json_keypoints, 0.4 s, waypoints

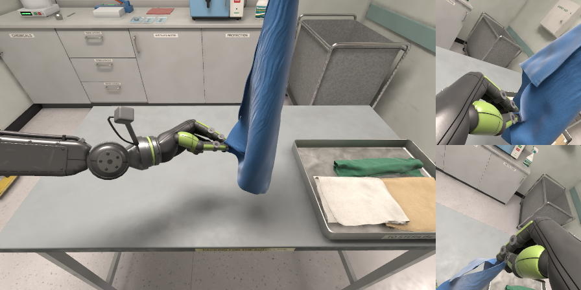R 471 -98 1356, 2 10 -100, 99 -16 1, 0, tips 15 56 119, 24 47 125, 5 38 120, -10 43 56, -22 42 51. L 431 -10 1026, -17 -96 -23, -98 17 0, 0, tips 16 -43 124, 22 -50 126, 6 -45 124, -10 -43 56, -22 -42 51. Base. Head 0 44. Camera 104 1 1343, 72 0 -70, 0 -100 0
{"right": {"points": [468.1, -109.6, 1475.9, 461.0, -96.5, 1356.4, 480.7, -99.6, 1356.6], "thumb": [15.2, 55.5, 119.3], "index": [23.9, 47.4, 124.6], "middle": [5.0, 38.0, 119.9], "ring": [-10.1, 43.5, 55.6], "little": [-22.0, 42.0, 50.6]}, "left": {"points": [451.3, 105.0, 1053.8, 421.3, -8.2, 1025.9, 441.0, -11.7, 1025.9], "thumb": [15.9, -42.9, 124.4], "index": [22.2, -50.1, 125.5], "middle": [5.9, -44.7, 124.4], "ring": [-10.3, -43.3, 55.9], "little": [-22.1, -41.8, 50.9]}, "base": [0.0, 0.0, 0.000], "head": [0.000, 0.769]}

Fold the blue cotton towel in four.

{"right": {"points": [473.4, -114.8, 1466.6, 466.3, -101.6, 1347.1, 486.0, -104.8, 1347.3], "thumb": [18.0, 68.7, 111.6], "index": [19.9, 36.7, 119.3], "middle": [4.3, 34.0, 117.5], "ring": [-10.2, 43.7, 55.5], "little": [-21.6, 42.0, 50.6]}, "left": {"points": [461.6, 127.5, 1102.2, 428.2, 23.5, 1051.4, 447.7, 19.0, 1051.8], "thumb": [18.4, -71.6, 109.9], "index": [19.4, -35.1, 118.7], "middle": [3.8, -32.8, 116.4], "ring": [-10.8, -43.7, 55.3], "little": [-21.4, -41.0, 51.2]}, "base": [0.4, 0.6, 0.000]}
